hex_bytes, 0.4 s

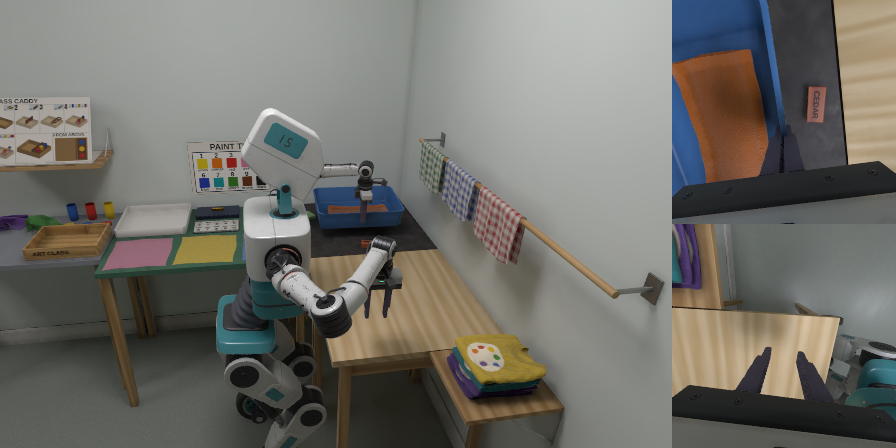R 147 892 1192, -1 99 14, -100 0 -9, 47. L 145 916 1936, -1 99 12, 14 12 -98, 3. Base. Camera 1024, 1 44 90, 100 -2 0

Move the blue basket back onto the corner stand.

800800800800800800A2799B69F8667FC7E6744FF5800800800
